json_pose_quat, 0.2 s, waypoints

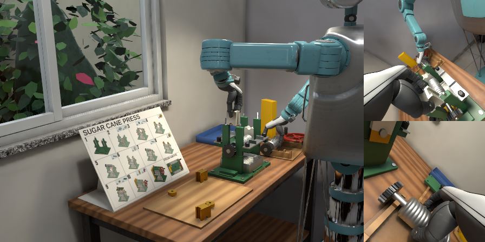R 413 -269 42, 0 0 -100, 100 8 0, 43, tips 15 16 124, 20 73 125, 4 73 126. L 427 78 258, 0 5 -100, -1 100 5, 22, tips 15 -29 124, 21 -66 125, 4 -66 125. Base. Camera -343 1433 647, 58 -77 -26, -80 -60 -2
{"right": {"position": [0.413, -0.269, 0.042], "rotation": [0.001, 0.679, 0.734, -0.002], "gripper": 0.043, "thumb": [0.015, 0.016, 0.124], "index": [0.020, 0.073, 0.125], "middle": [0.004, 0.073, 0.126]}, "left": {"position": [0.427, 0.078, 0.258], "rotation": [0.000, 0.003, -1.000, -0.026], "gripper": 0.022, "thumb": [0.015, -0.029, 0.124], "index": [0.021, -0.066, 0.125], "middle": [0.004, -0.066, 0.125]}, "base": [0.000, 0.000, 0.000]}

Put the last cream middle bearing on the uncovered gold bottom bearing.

{"right": {"position": [0.411, -0.270, 0.042], "rotation": [0.000, 0.680, 0.733, -0.003], "gripper": 0.028, "thumb": [0.020, 0.053, 0.113], "index": [0.020, 0.045, 0.116], "middle": [0.005, 0.057, 0.121]}, "left": {"position": [0.426, 0.078, 0.257], "rotation": [0.001, 0.008, -1.000, -0.014], "gripper": 0.007, "thumb": [0.017, -0.043, 0.120], "index": [0.021, -0.056, 0.122], "middle": [0.004, -0.062, 0.124]}}
